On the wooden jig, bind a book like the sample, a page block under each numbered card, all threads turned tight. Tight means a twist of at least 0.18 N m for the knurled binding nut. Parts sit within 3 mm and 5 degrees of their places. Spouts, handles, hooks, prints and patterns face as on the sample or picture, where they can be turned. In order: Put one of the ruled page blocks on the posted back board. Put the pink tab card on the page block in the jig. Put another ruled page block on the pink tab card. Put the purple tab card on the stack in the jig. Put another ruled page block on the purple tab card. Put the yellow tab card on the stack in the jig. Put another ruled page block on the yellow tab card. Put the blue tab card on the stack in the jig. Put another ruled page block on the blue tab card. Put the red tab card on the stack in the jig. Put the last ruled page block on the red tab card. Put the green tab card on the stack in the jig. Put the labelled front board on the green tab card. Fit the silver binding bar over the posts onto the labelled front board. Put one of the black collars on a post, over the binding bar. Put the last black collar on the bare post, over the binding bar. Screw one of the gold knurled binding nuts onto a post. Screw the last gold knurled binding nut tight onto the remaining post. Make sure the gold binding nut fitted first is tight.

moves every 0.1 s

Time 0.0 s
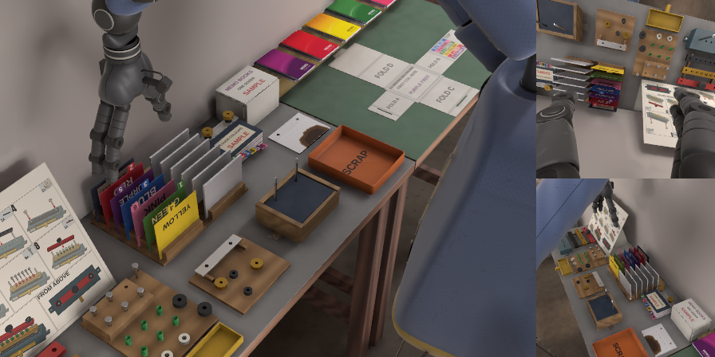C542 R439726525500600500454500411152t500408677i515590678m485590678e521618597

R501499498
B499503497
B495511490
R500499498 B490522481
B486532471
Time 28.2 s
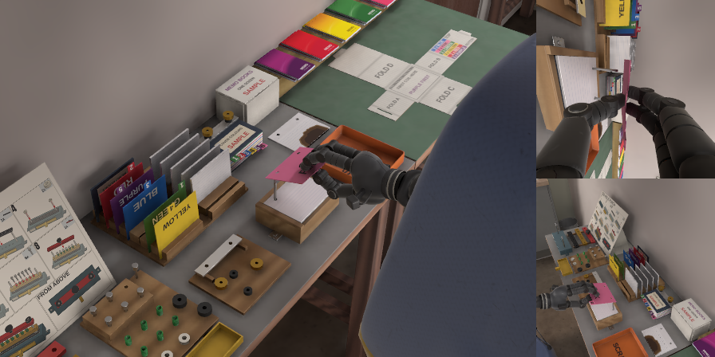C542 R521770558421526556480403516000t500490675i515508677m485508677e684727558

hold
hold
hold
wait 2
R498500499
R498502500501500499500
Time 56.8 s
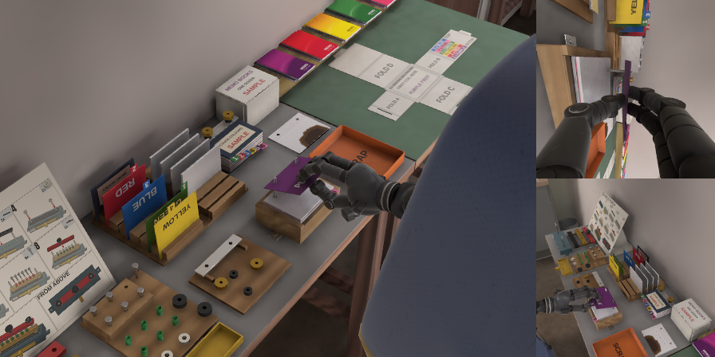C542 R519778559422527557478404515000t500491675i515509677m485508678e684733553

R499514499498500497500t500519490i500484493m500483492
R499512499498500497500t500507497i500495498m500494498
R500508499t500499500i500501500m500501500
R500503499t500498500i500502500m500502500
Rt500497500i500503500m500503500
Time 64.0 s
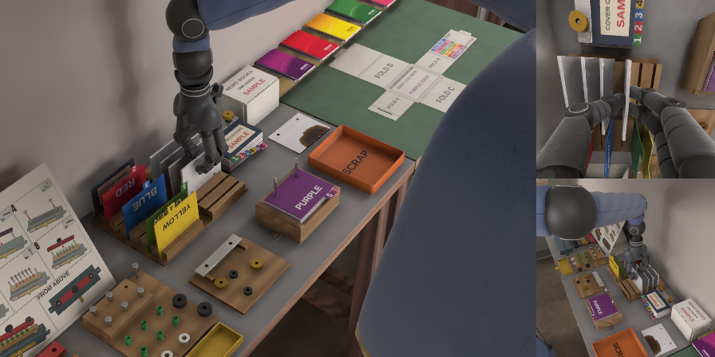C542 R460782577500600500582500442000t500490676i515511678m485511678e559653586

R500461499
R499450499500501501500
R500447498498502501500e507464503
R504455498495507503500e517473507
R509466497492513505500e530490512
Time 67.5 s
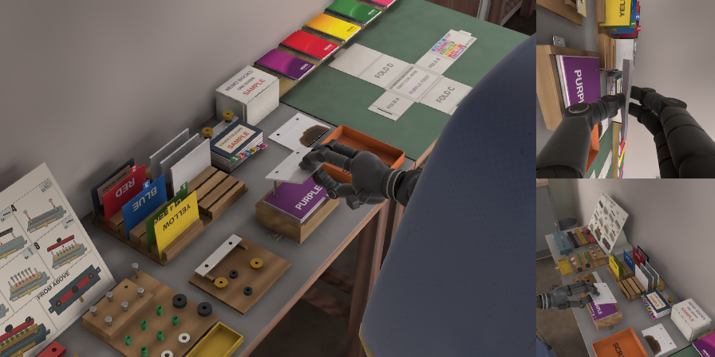C542 R521770559421526556479403516000t500490676i515511678m485510678e687730555

hold
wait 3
R499501499
R499503499501500501500e498499502
R498504499
R499504499501501500500
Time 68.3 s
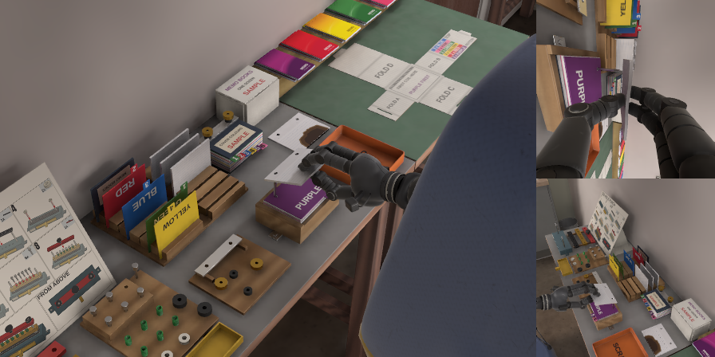C542 R520771559421525556480403515000t500490676i515511678m485510678e686730555

R499506498
R500508498501500500500
R500508499
R500507499
R499503498
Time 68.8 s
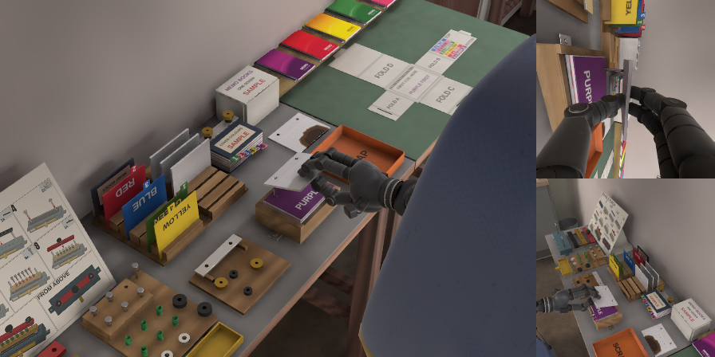C542 R520775559421524557480403514000t500490676i515511678m485510678e685732554

hold
hold
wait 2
R500502499499500499500
R500506499
R499510499498500498500
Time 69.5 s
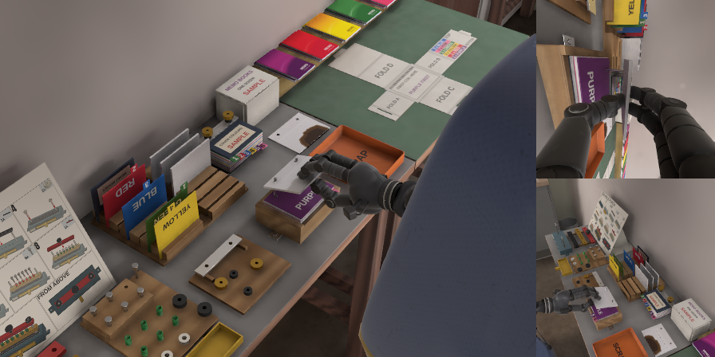C542 R520777559422526556479403515000t500490676i515511678m485510678e685732554

R499514499498500497500t500520489i500483492m500482492
R499512499498500497500t500507497i500494498m500494498
R499508499498500497500t500499500i500501500m500501500
R499503499t500498500i500502500m500502500
Rt500497500i500503500m500503500
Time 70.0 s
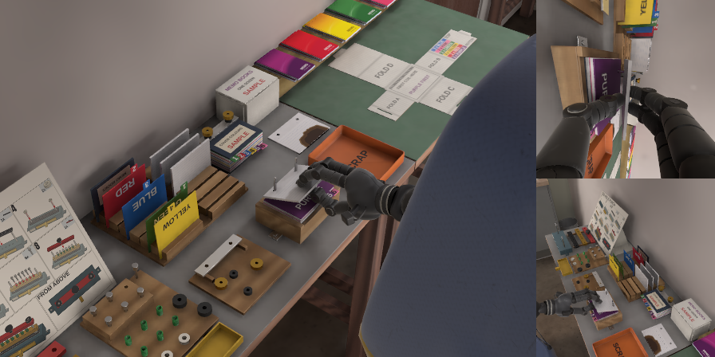C542 R520783559423531556475405518003t500487677i515512678m485512678e684733554

Rt500497500i500504500m500504500
Rt500495500i500504500m500504500
Rt500497500
Ri500501500
hold
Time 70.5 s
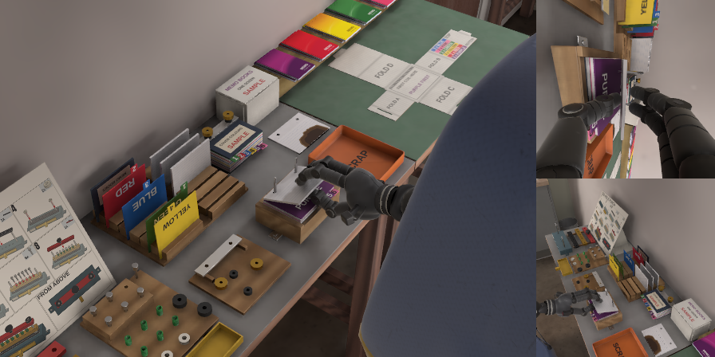C542 R520783559423531556475405518012t500482677i515516678m485517678e684733554

R500498498
hold
hold
hold
R502499497
R505500495
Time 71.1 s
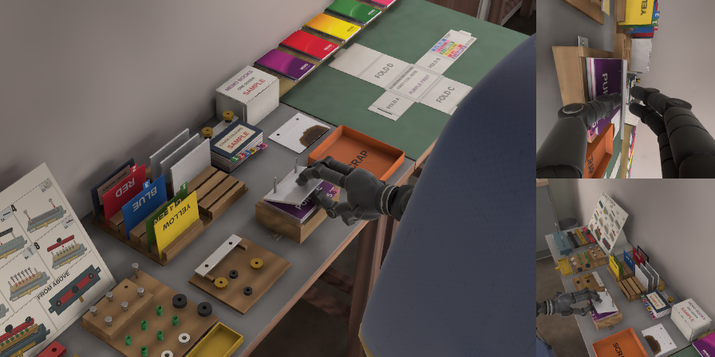C542 R520783559423531556475405519012t500482677i515516678m485517678e684733554

R510501491e507496499
R514501488e510495497
R518501485e513496494
R519500485501500500500e515495494
R516497487502498499500
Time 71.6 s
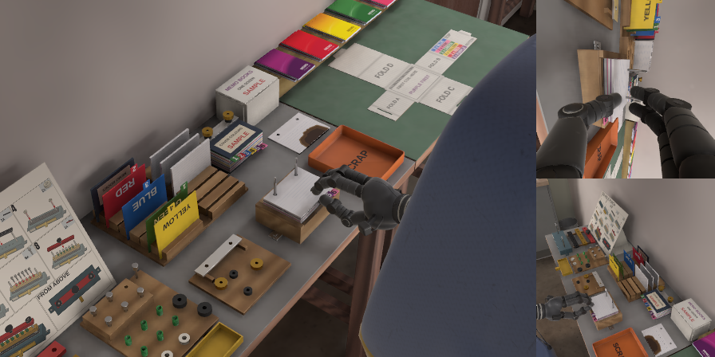C542 R528784553423531555474405518012t500482677i515516678m485517678e689732551

R512491490503495498500
R506482495507488495500
R502473499511481492500
R496469500514476490500
R491469500515473489500
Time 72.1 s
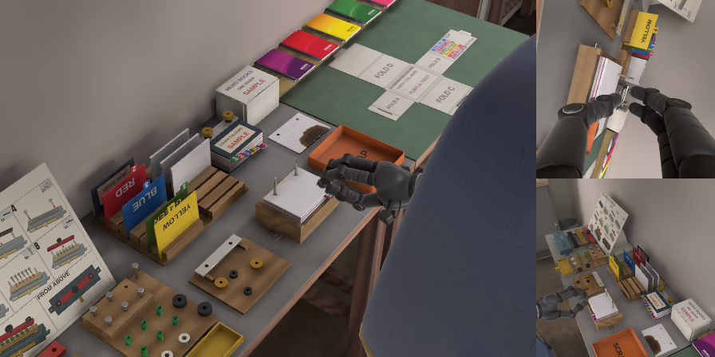C542 R529773551413533538462408492012t500482677i515516678m485517678e699714559

R485473499515472489500
R478479498515471488500
R472485497515471488500
R468489497516471488500
R464493496516471487500
